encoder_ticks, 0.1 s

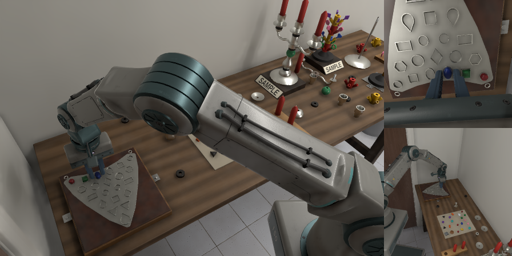R joints 16 60 -19 74 23 50 21, 620 -285 47, 1 1 -100, 88 47 1, 19. Torso joints 518. Base. Camera 381 229 746, -4 -70 -71, -100 3 2
2232,2727,1829,2891,2307,2614,2286,19,518,0,0,2048

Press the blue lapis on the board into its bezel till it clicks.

2231,2720,1827,2891,2305,2621,2287,19,518,0,0,2048
